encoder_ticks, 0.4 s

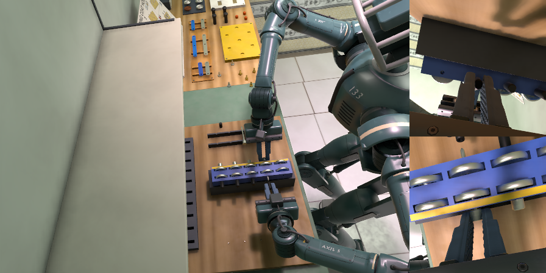R joints 119 -2 -113 92 -51 49 158, 371 146 88, -6 34 -94, 99 17 0, 13. L joints 76 94 -93 115 -21 55 -96, 353 259 85, 16 -92 -35, 99 17 0, 9. Torso joints 249. Base. Camera 397 777 969, 15 -62 -77, -99 -11 -11
3401,2027,760,3093,1464,2606,3841,13,2907,3122,989,3361,1814,2677,955,9,249,0,0,2048

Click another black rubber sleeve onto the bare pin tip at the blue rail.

3400,2025,761,3090,1464,2607,3841,28,2907,3122,988,3361,1814,2677,955,8,249,0,0,2048
